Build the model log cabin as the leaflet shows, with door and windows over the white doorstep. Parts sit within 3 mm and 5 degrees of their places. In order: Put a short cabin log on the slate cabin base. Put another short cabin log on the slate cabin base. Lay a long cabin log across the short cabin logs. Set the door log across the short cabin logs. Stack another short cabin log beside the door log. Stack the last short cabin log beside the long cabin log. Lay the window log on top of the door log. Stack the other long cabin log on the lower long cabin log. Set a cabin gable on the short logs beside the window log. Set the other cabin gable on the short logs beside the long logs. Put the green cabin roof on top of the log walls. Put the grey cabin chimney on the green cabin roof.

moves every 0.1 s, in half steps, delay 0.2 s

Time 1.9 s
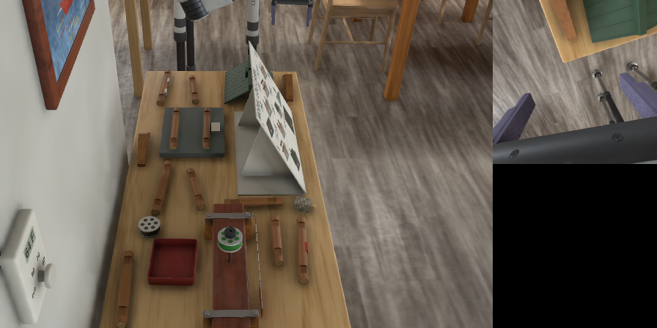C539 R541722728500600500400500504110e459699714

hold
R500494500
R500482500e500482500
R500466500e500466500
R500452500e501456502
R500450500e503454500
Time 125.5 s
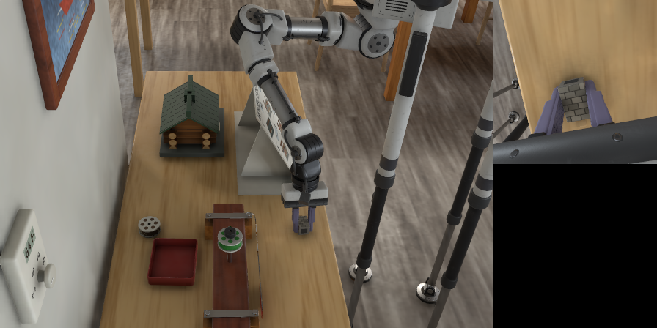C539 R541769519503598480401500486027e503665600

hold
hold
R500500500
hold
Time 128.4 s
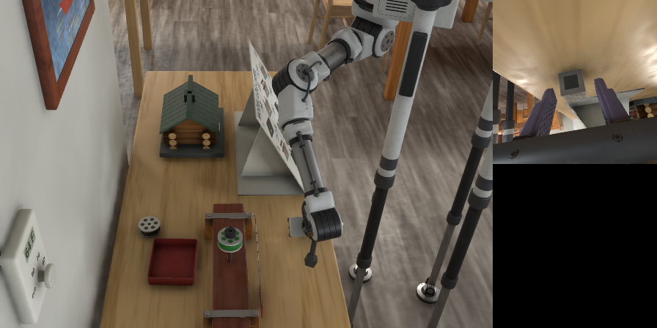C539 R540767521489571570401500485050e529679557

R500502500
hold
R500500500499500498462
hold
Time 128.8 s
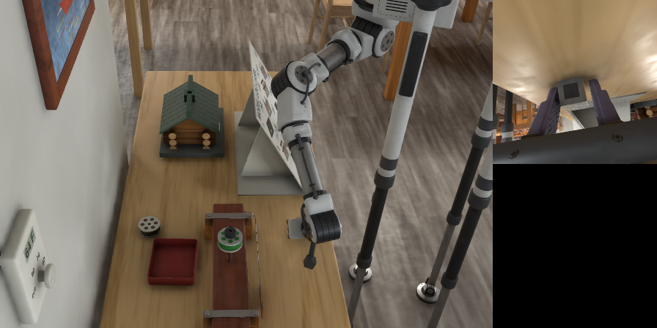C539 R540768521489571570401500485028e529680557

hold
hold
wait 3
R493482504497500500500
R481460509494500500500e480456520
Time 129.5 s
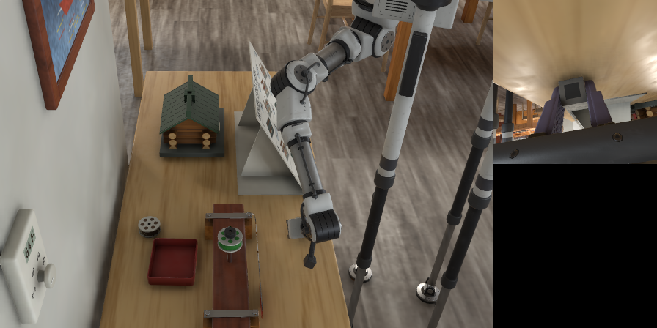C539 R540768522489571570401500485027e529680557

R456440517486502499500
R436430526479502497500
R420428532473502497500e438418593
R411430535472502495500e444424604
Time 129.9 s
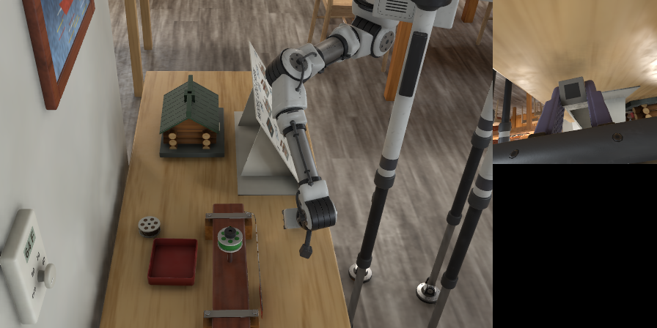C539 R533758524490576564401499485027e520667567

R407432536469504495500e446440615
R404436538468504496500e448460627
R405438543468502496500e455476631
R407440546468502496500e463490635
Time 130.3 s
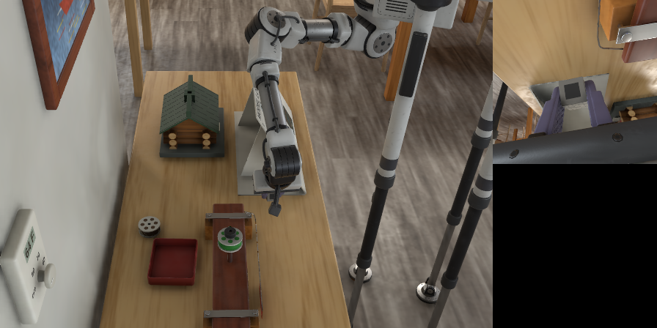C539 R514743531494589545401500487027e508654592

R410442551468502496500e473498637
R411446559466502497500e481510640
R416450568465504496500
R422454578465504496500
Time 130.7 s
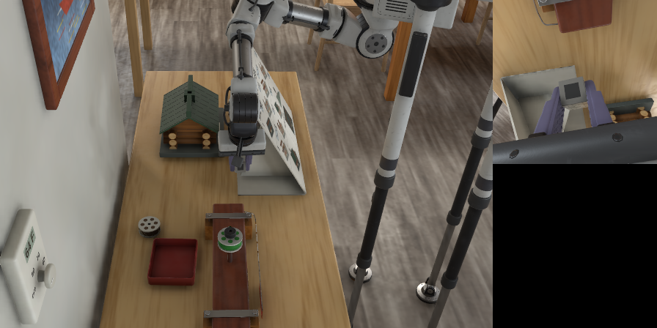C539 R496732540497597525401500488027e503652614

R428458585466502497500
R437464592466502497500e528516634
R446472600466502497500e540524635
R452476607466502497500e549534630
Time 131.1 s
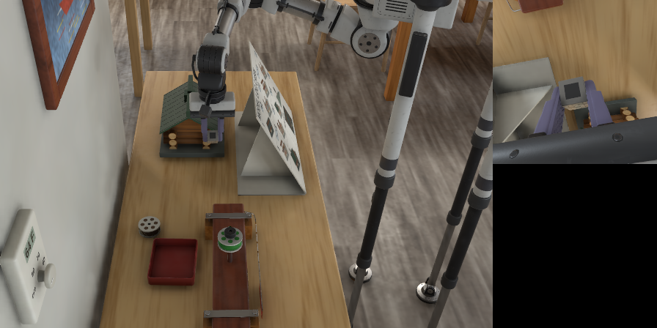C539 R477720559500600495400500491027e505656653

R458482610466502497500e556548623
R465488612466502497500e561554611
R470494613466504497500e564562598
R475498614466504497500e566570586
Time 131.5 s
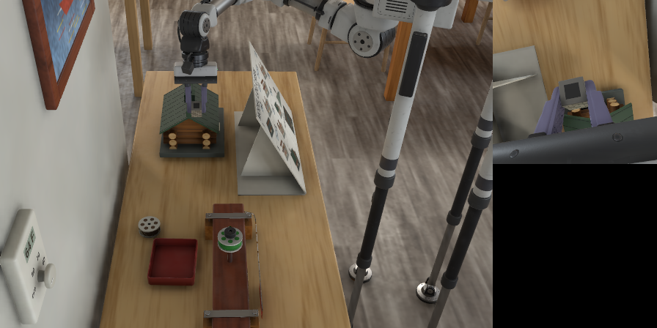C539 R466716583502595469400500492027e517666680

R479504616467502499500e568568573
R484508617467502499500e569568562
R488510611469502498500e562568547
R492514602472502498500e557564535
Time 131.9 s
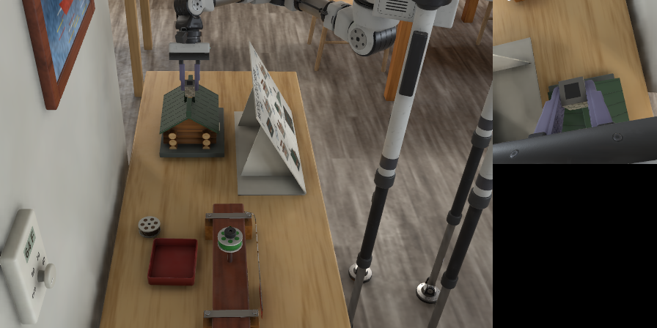C539 R461716608502584446400499494027e533681697

R497514576477502498500e540548521
R500510552486502499500
R501506526494500500500
R499502508
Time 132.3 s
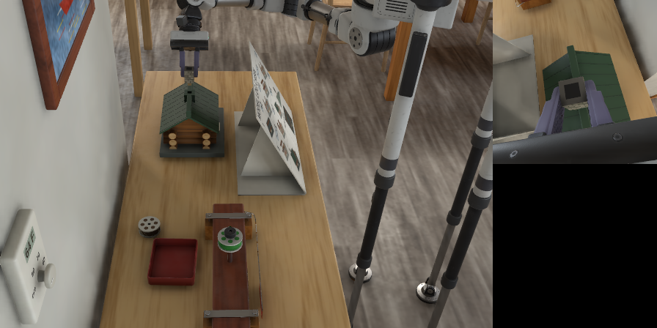C539 R459718627503572431400500496027e542692702

R500500500500500500500
R499500498
hold
hold
R500506482499498498500
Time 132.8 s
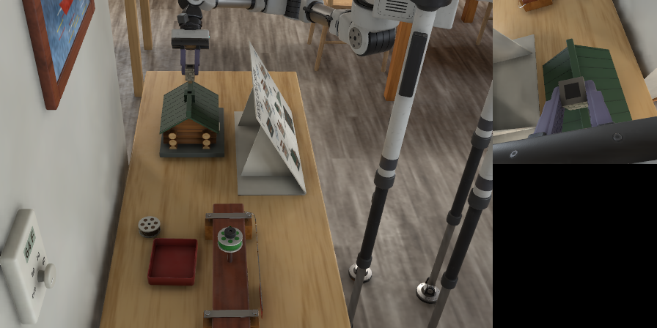C539 R459718629503571430400500496027e542692702

R500512466
R498516470499498498500
R498516483
R501516492
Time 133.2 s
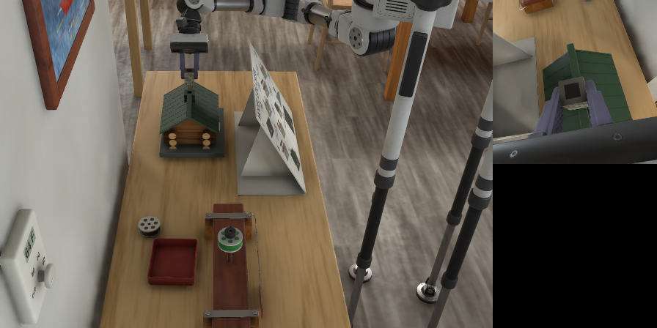C539 R459721624504570429400501495027e540694700

R500514497
R500512500
R500510500e501498502
hold
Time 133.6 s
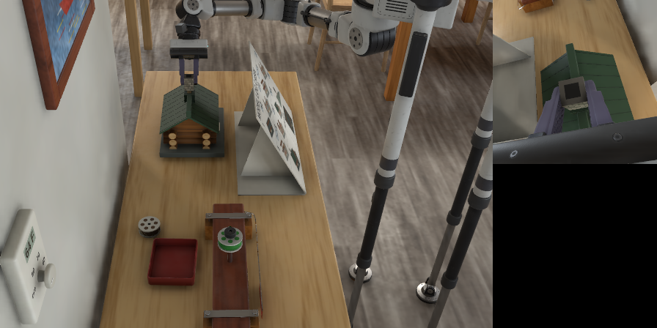C539 R459724623504570429400501495027e540696700

hold
hold
R501506502
R500510503
R498512501
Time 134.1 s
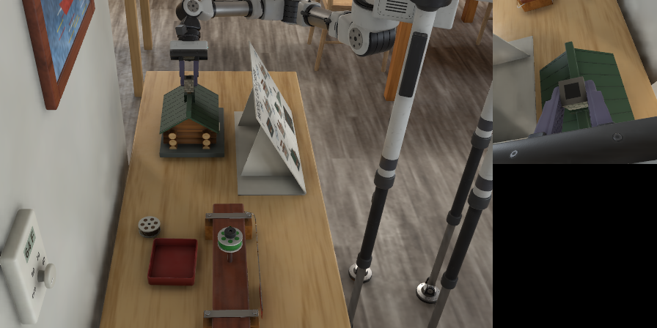C539 R459724623504570429400501495027e540696700

R500510500500500500520
hold
hold
hold
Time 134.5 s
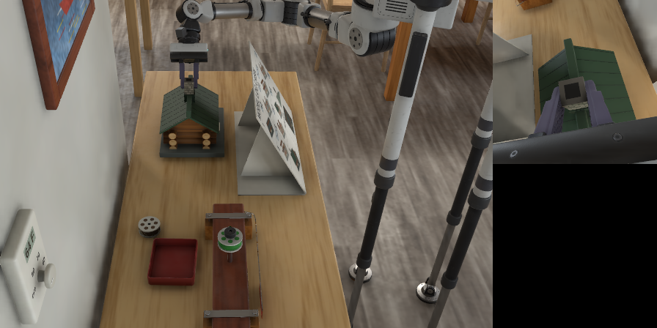C539 R459726623504570429400501495027e540697700

hold
hold
hold
hold
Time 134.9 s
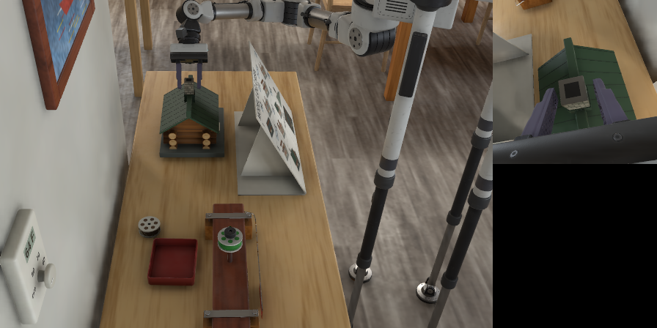C539 R459727624504570429400501495047e540697700

R497482518
R497460537
R499438551e506466510
R497422555e504452510
R496406551e501448507
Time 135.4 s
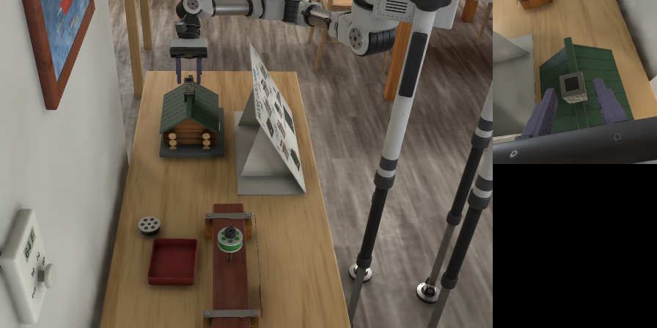C539 R459721629504570429400501495047e541693702

R498402544e498446504
R499418533e498454501
R499440520
R499470508
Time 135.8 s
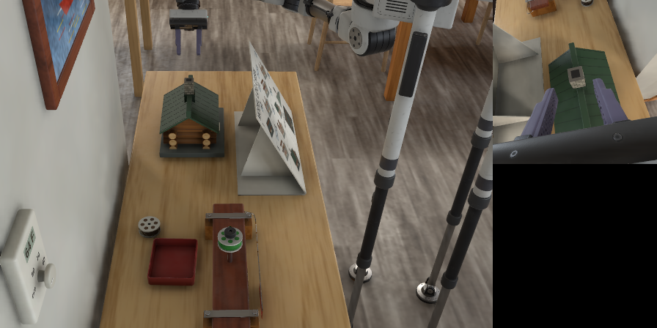C539 R458703638504570429400501495047e542684703

R500492503
hold
hold
hold
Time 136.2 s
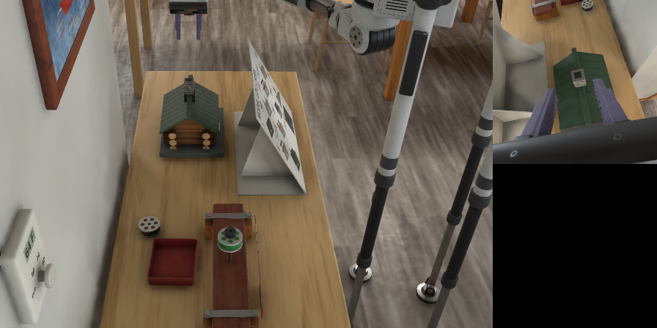C539 R458695641504570429400501495047e541680702

hold
hold
hold
hold
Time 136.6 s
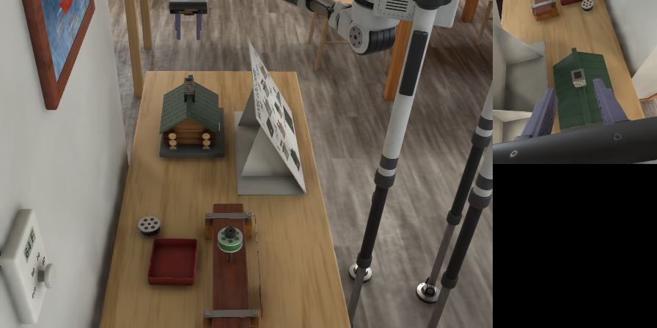C539 R458695641504570429400501495047e541680702

hold
hold
